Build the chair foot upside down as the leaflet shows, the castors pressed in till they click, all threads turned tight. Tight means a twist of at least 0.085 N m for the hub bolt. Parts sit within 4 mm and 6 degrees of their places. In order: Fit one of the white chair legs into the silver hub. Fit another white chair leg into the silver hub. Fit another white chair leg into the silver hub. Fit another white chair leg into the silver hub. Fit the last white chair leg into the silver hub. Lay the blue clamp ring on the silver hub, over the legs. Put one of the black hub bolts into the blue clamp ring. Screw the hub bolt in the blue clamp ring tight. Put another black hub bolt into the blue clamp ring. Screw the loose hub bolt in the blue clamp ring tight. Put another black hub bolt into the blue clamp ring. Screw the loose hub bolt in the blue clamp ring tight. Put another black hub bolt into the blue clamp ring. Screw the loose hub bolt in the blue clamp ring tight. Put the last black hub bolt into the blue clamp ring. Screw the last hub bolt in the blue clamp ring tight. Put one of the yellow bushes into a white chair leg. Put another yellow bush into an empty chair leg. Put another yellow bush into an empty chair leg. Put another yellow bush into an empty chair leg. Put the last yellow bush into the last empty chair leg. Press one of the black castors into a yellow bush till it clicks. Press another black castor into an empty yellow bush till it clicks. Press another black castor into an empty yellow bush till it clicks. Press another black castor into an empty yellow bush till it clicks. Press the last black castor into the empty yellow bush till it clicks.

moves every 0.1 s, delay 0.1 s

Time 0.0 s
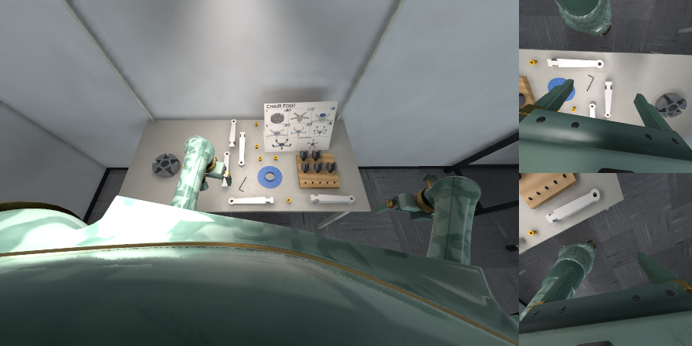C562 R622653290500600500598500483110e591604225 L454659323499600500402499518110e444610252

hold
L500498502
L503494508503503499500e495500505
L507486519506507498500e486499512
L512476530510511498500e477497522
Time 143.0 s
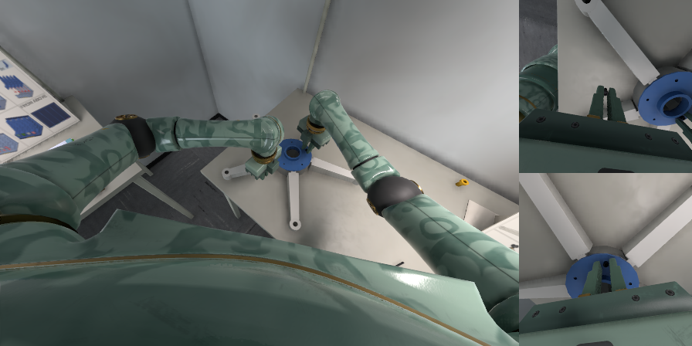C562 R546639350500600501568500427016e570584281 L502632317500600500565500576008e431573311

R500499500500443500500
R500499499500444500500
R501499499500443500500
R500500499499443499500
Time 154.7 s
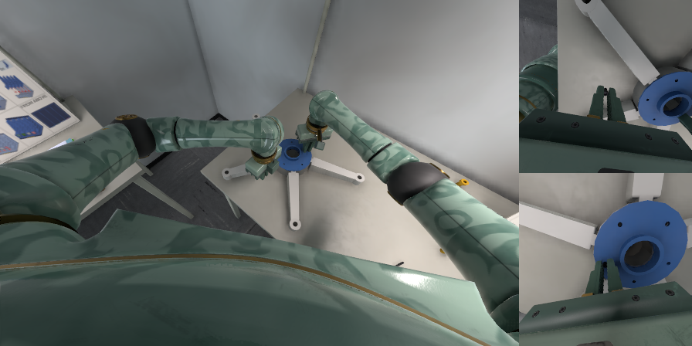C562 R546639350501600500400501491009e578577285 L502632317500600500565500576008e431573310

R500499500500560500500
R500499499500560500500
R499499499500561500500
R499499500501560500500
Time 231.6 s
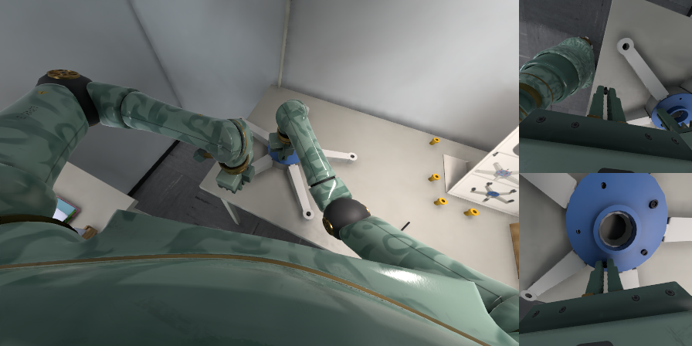C562 R522639339500600500600500504008e547592272 L485620303500600500539500592008e415553316

R499500501500559501500e501500500
R500500501501559501500e500500499
R500500501501559501500e500501499
R500499501500559501500e497501499
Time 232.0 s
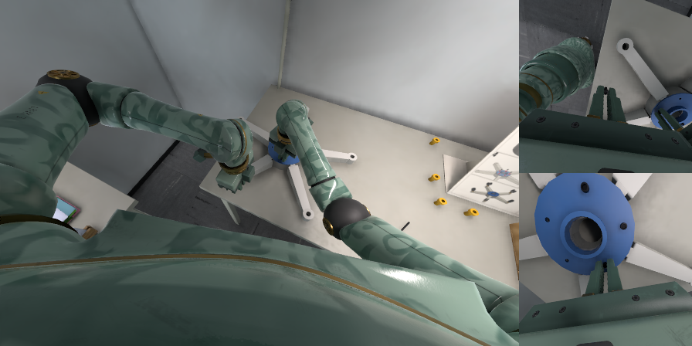C562 R522639339500600500561500421008e547592272 L485620303500600500539500592008e415553316

R500499501500559501500e496501499
R500499501500559500500e497500499
R500499501500556500500e499500500
R500499501500536500500
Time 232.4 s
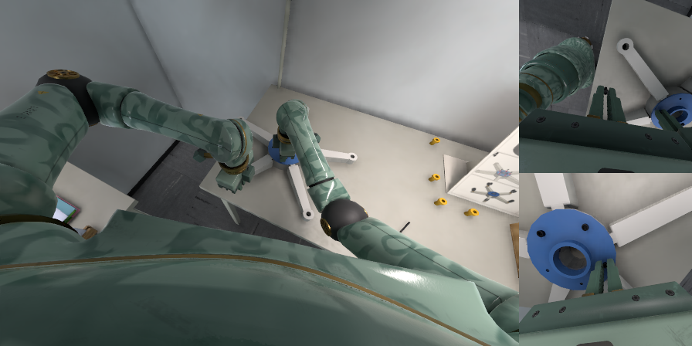C562 R522639339499600500482500402008e546592271 L485620303500600500539500592008e415553316

R500499501501514500510
R500499501501502500508
hold
R500500500500500500500
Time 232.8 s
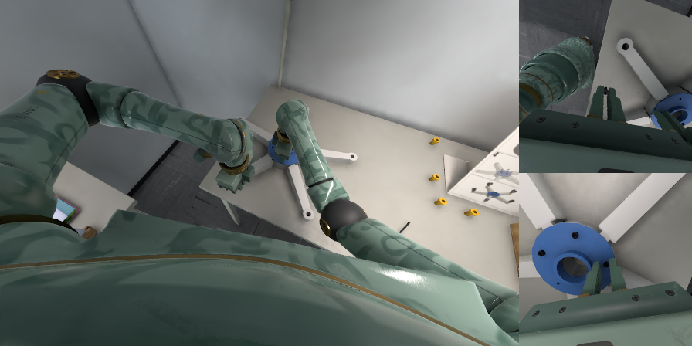C562 R522638339499600500471500404016e545592271 L485620303500600500539500592008e415553315

R500500499500496500500
R499498499500476500500
R500497500500454500500e516498506
R500498500500442500500
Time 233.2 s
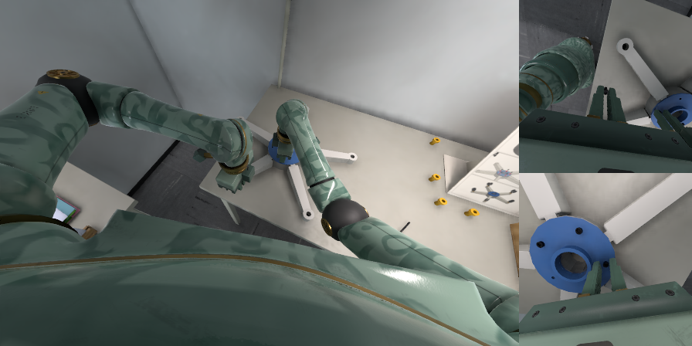C562 R522638339499600500504500400016e548592272 L485620303500600500539500592008e415553315

R501499499500440500500
R500500499500440500500
R500499500501440500500e518494508
R500500499501440500500
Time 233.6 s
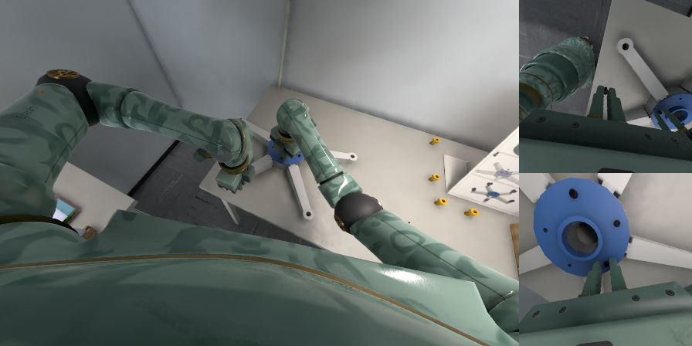C562 R522638339499600500572501431016e553591274 L485620303500600500539500592008e415553315

R500500499500440500500
R500500499500440500500
R500499500500441500500
R501499500500439500500
